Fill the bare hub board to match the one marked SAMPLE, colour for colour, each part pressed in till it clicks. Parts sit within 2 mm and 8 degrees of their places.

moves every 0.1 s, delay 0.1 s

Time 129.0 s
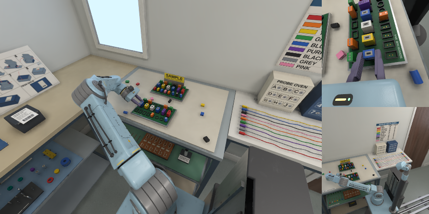C543 R469647412576552462455501411030e432585358 E437543

R500499500
hold
hold
R499497499
R499492498
R499479498
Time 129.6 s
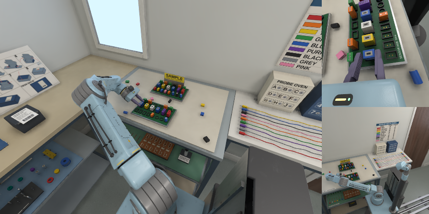C543 R469646412576552462455500411031e432585358 E437543

R499470501500499500500
R497476509500494503500e501488494
R492488519499487508503
R485497536498475514500
R480501551498465518500
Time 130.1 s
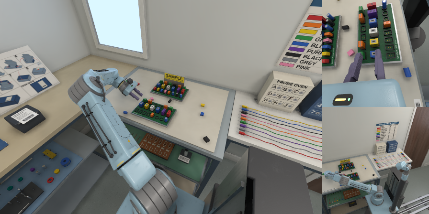C543 R467636415577556469464498407031e433578355 E437543

R477503561499457518500
R475504564500454516500
R474505564502452512500
R475507564505451508500
R474508565507450504500
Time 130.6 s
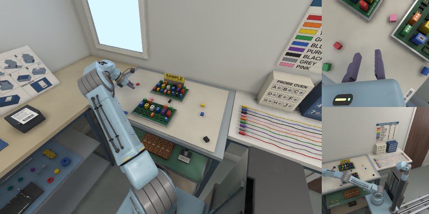C543 R455638446561576521540494409034e442575360 E437543

R475507565510451501500
R476509563512453498500
R478510557514458496500
R483510544512467495500
R490509528509479497500
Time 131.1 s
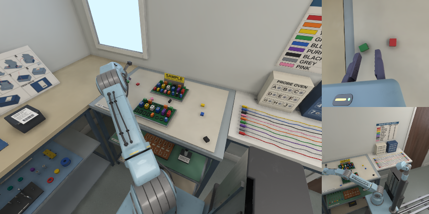C543 R442642480520568571596502472034e452581370 E437543

R495506514505489499500
R498504504
R499500500501499500500
R500500500
hold
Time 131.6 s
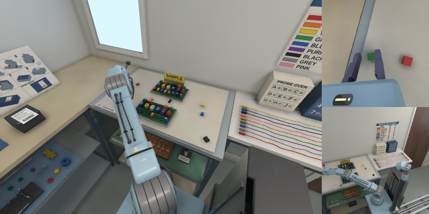C543 R439645487507562578600500491034e456586373 E437543

hold
hold
R501510500
R501520500
R500522500
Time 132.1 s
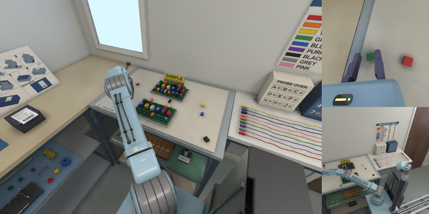C543 R440648487507562578600500491034e455587373 E437543

R500517499500500500466
R499509500
R498503500
hold
hold
